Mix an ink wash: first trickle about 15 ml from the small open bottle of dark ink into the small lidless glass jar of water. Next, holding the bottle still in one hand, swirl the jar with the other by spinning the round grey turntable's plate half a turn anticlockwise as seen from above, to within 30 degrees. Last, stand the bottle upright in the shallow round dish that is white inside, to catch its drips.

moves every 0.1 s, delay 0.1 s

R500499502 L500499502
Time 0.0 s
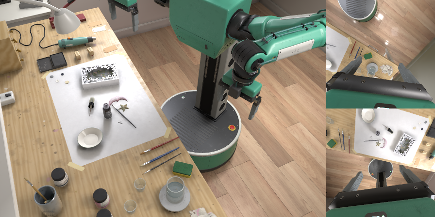C548 R463673514500600500425500566110e428632600 L558693422500600500575500433110e641641466

L501499501
L503500500499501500500
L508501498499503501500
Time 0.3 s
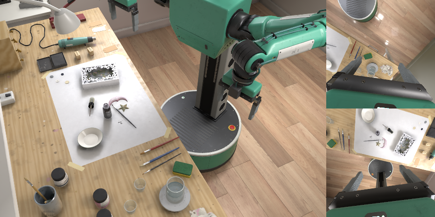C548 R463673514500600500425500566110e428632600 L559693422500600500574500433110e641642466

L513504497498505502500e510506502
L518507496498507502500e515508504
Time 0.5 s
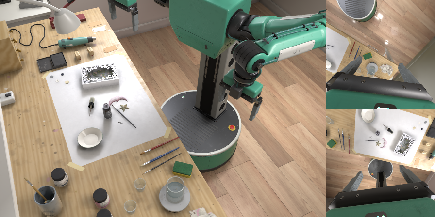C548 R462673514500600500425500566110e428632600 L560693421499600499573500431110e644643467

L521509495497510502500e518512505
L524513493497512503500e522517505
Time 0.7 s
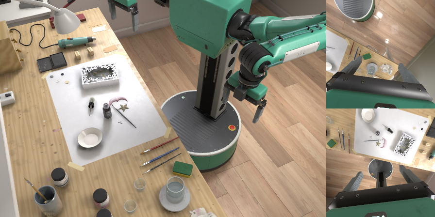C548 R463673514500600500425500566110e428632600 L564695420497600497569500427110e648646468

L525517493496514503500e524521505
L525522494496517503500e526526505
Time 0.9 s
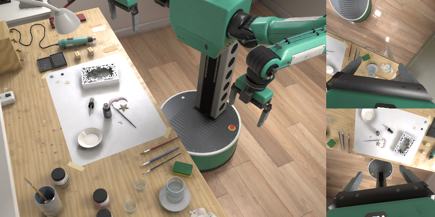C548 R463673514500600500425500566110e428632600 L571700418494600495559499419110e654651469

L522526496496520504500e525531504
L518530498495523504500e525537503
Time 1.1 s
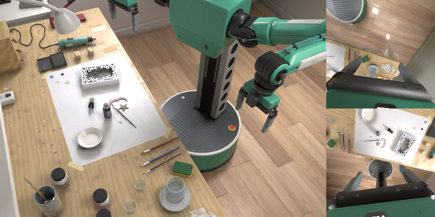C548 R463673514500600500425500566110e428632600 L575704417491599493551499414110e660657470

L511533501494525504500e522539502
L503536503493528505500e518543500
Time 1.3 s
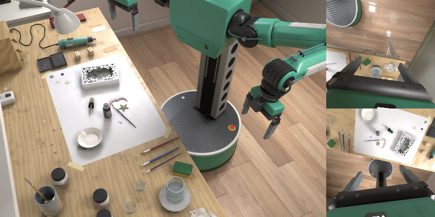C548 R463673514500600500425500566110e428632600 L578712416485599491531496405110e665666471

L494537506492531505500e513547497
L484536509491533505500e508550494
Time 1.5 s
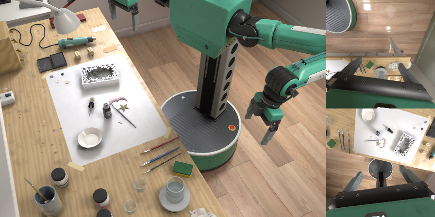C548 R463673514500600500425500566110e428632600 L578718416481598490515493401110e668676471

L474535513490536505500e500550490
L464531516488538506500e495550488
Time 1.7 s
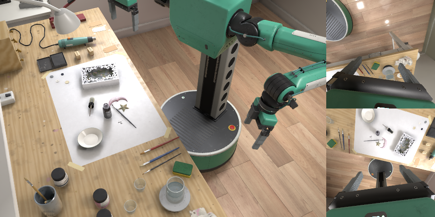C548 R463673514500600500425500566110e428632600 L574726418474596489491486401110e669686469

Re500501497 L456527520486539506500e489551486
L448521524484540507500e482550483
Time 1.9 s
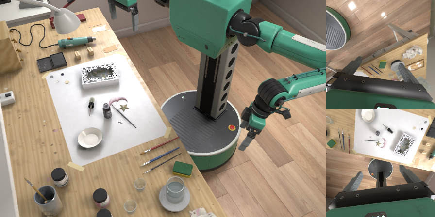C548 R463673514500600500425500566110e428633600 L566733421467594488465477409110e667696466

L440514528481542508500e474547480
L437510533480542507500e468542478
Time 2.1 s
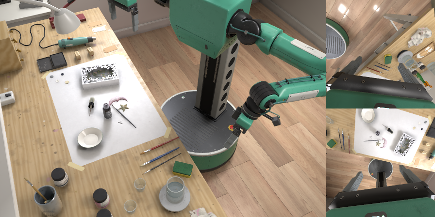C548 R463673514500600500425500566110e428632600 L555737426459591488442464427110e662706462

L441502533480538507500e468533480
L441496536480537507500e465527479
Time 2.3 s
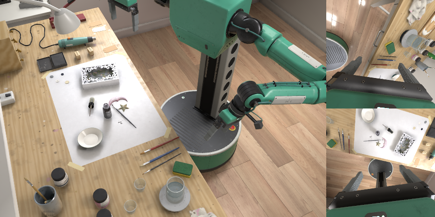C548 R463673514500600500425500566110e428633600 L542739433452587488426452452110e655713458

L446492538480535507500e464521481
L450489539479533507500e463515482
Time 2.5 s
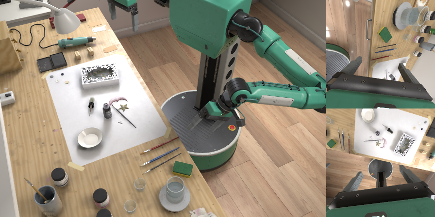C548 R463673514500600500425500566110e428633600 L530738440445583490420444480110e648718454

L457488537480529506500e467511484
L462488535482526506500e469508486
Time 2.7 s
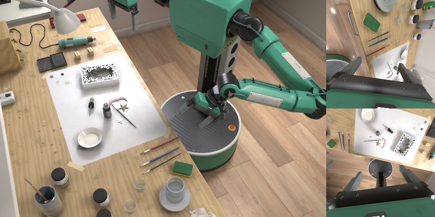C548 R463673514500600500425500566110e428633600 L520736448439578491421439508110e640720450

L469488532484522505500e472505488
L475489528486518504500e475503490
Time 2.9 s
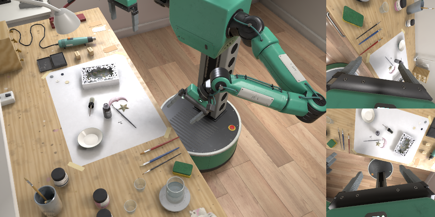C548 R463673514500600500425500566110e428632600 L512733455434575493427439530110e634721448

L481491523489515504500e481501493
L486493517492511503500e486501495
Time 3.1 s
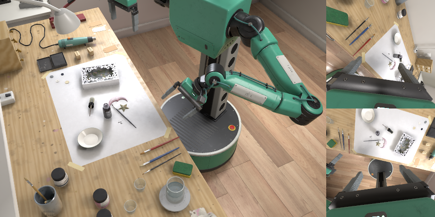C548 R463673514500600500425500566110e428632600 L507731460432573494433441544110e630721446

L493496511495506502500e492500497
L497498506
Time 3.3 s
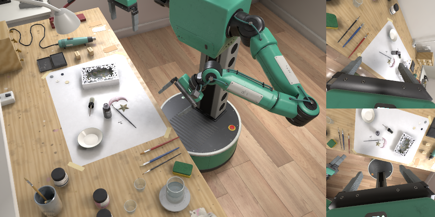C548 R463673514500600500425500566110e428632600 L505730463430571495437442552110e628721445

L500499502500501500500
hold
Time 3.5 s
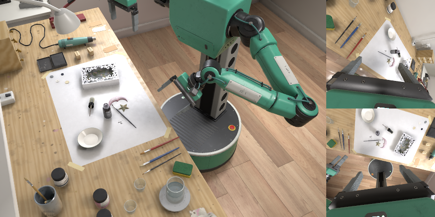C548 R462673514500600500425500566110e428632600 L504730464429571495438442553110e628721445

hold
hold
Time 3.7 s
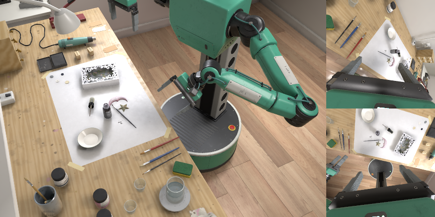C548 R463673514500600500425500566110e428632600 L504730464430571496438442553110e628721445

hold
L500498502
hold
L500498502
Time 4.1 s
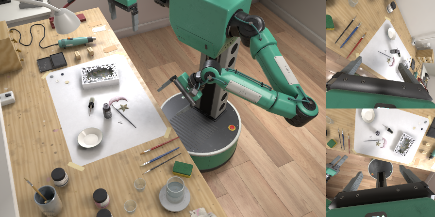C548 R463673514500600500425500566110e428632600 L504730464430571496438442553110e628721445

hold
hold
L494501505498501501460
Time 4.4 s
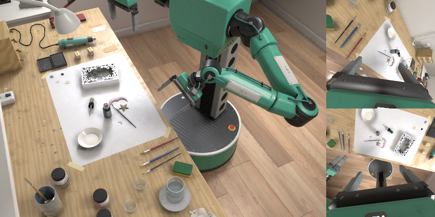C548 R463673514500600500425500566110e428632600 L504730464429571495438442553110e628721445

L487504510496503501460
L478508516493505502460
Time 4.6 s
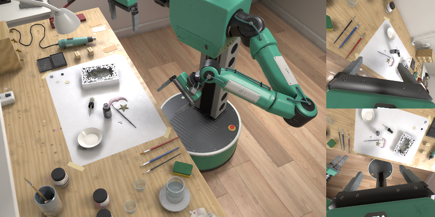C548 R463673514500600500425500566110e428632600 L502731465429570495440443556084e625722445

L471511519489507503474
L464515524485510504500
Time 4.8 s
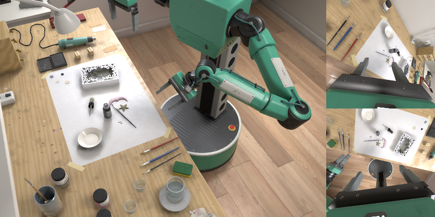C548 R463673514500600500425500566110e428632600 L496733469427568493444446563058e619725444

L459518526482512505500
L455521527480513506500
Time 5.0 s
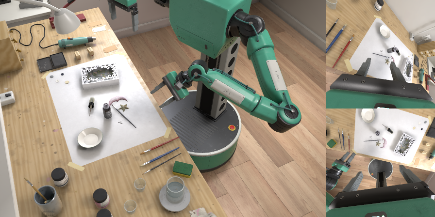C548 R462673514500600500425500566110e428632600 L487737474424565491451453574058e609730443

L455523526479514506500
L455527524478515506500
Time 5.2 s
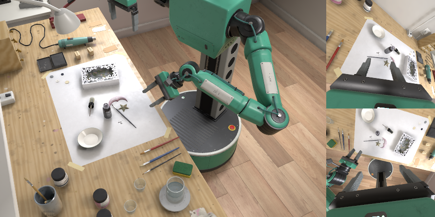C548 R462673514500600500425500566110e428632600 L475743481420559489464466587058e600735444

L457529521479514506500
L458531517480514506500
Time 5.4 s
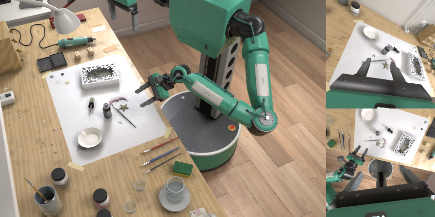C548 R462673514500600500425500566110e428632600 L466749485417554489474478594058e593739446

L460532513481513506500
L465531509484511505500
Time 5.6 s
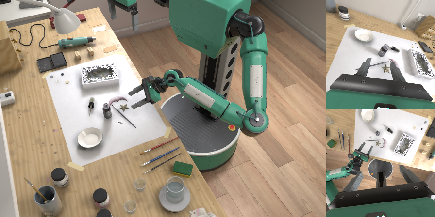C548 R462673514500600500425500566110e428632600 L460754486414550490481488597058e587743448

L472528505488508504500
L479521502492505503500
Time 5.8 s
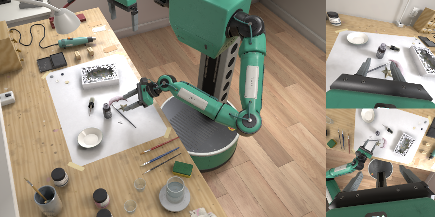C548 R462673514500600500425500566110e428632600 L452762488412546491489498599058e583746450

L486515500496503502500
L494507500
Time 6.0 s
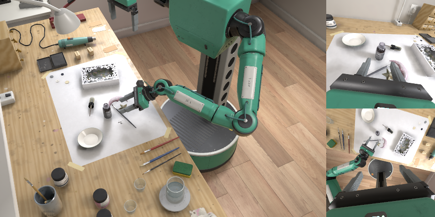C548 R462673514500600500425500566110e428632600 L450764488411545491490500600058e581747452

L499502500
hold
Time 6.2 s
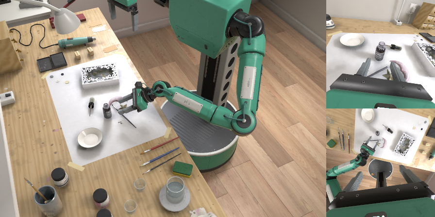C548 R462673514500600500425500566110e428632600 L449765488411545492490500600058e581747452

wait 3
L501499499
hold
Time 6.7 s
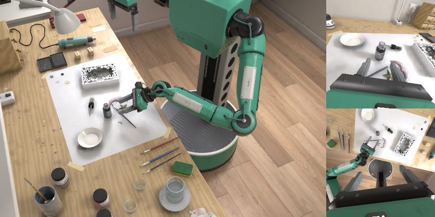C548 R462673514500600500425500566110e428632600 L449765488411545492490500600058e581747452

hold
hold
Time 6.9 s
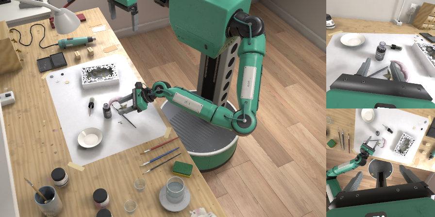C548 R462673514500600500425500566110e428632600 L449765487411545492490500600058e581747452

L494502499
L486505498
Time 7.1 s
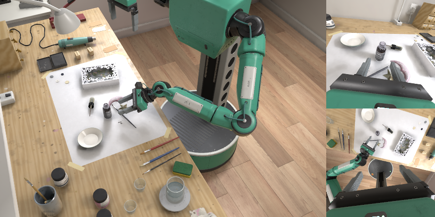C548 R462673514500600500425500566110e428632600 L448765487411545491490500600058e581747452

L477509497
L471511496e476505509
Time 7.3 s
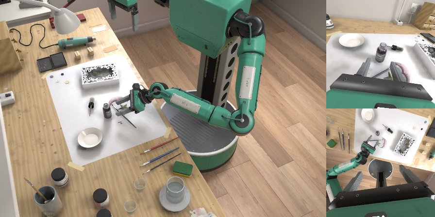C548 R462673514500600500425500566110e428632600 L442768486411545492490500600058e577748453

L473511496
L478510497
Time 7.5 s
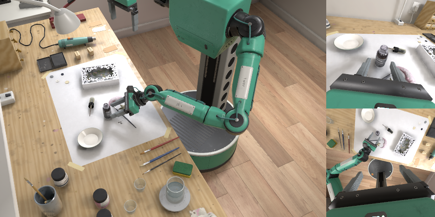C548 R462673514500600500425500566110e428632600 L436770485411545492490499600058e572749455

L483508498499500500500
L486506499
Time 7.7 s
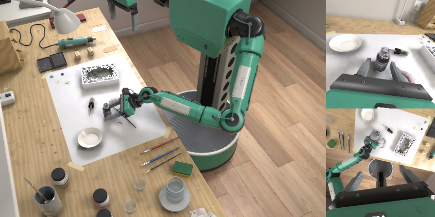C548 R462673514500600500425500566110e428632600 L433772485411545491490500600058e569749456

hold
L498500500
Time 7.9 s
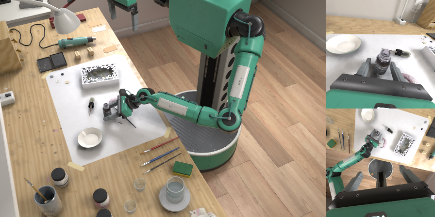C548 R462673514500600500425500566110e428632600 L431773484411545491490500600058e567749457

hold
L501499501500500500497
hold
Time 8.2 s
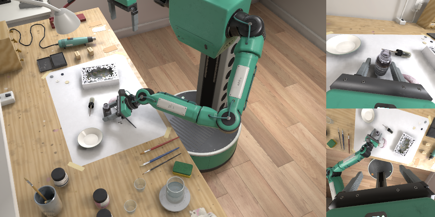C548 R462673514500600500425500566110e428632600 L431773484411545491490500600056e567749457

L501499501500500500497
hold
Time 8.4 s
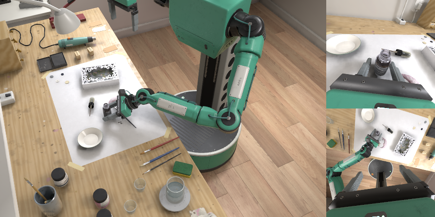C548 R462673514500600500425500566110e428632600 L431773484411546491490500600053e567749457

L501499500500500500497
hold
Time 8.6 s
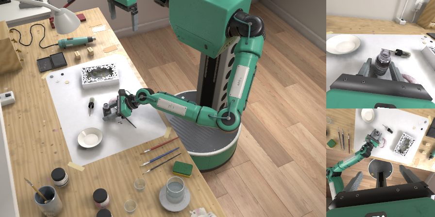C548 R462673514500600500425500566110e428632600 L431773484411546491490500600050e567749457

L500499501500500500497
hold
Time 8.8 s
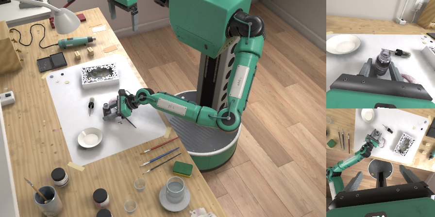C548 R462673514500600500425500566110e428632600 L431773484411546491490500600047e567749457

L501499501500500500497
hold
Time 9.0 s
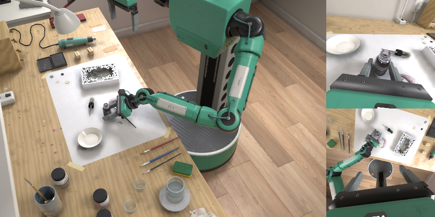C548 R462673514500600500425500566110e428632600 L431773485411546491490500600044e567749457

L501499500500500500497
hold
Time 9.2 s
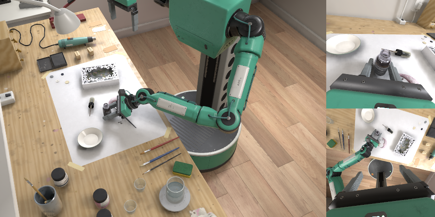C548 R462673514500600500425500566110e428632600 L431773485411546491490500600041e567749457

L501499500500500500497
L501499501
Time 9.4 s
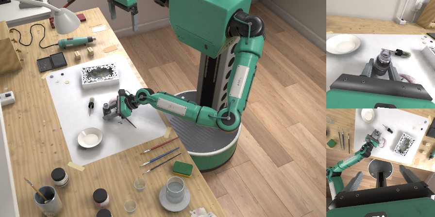C548 R462673514500600500425500566110e428632600 L431773484412546491490500600038e567749457

L501499501500500501497
hold
